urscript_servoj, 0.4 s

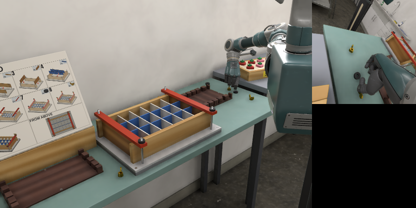R joints 90 100 -118 52 130 -99 -146, 177 -647 5, 1 1 -100, -3 100 1, 19, tips 17 23 106, 17 71 108, 6 44 74, -10 40 66, -22 39 59. Torso joints 646. Base. Camera 275 926 660, 18 -88 -43, -98 -19 -3
servoj([1.5649, 1.7433, -2.0509, 0.9143, 2.2689, -1.7223, -2.5400])
rq_move(204)
set_thumb([0.017, 0.023, 0.106])
set_index([0.017, 0.071, 0.108])
set_middle([0.006, 0.044, 0.074])
set_ring([-0.010, 0.040, 0.066])
set_little([-0.022, 0.039, 0.059])
set_torso([0.646])
set_base([0.000, 0.000, 0.0000])

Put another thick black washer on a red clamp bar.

servoj([1.5470, 1.6926, -2.1280, 0.8422, 2.3094, -1.7108, -2.6447])
set_thumb([0.016, 0.023, 0.106])
set_base([0.000, 0.000, -0.0002])
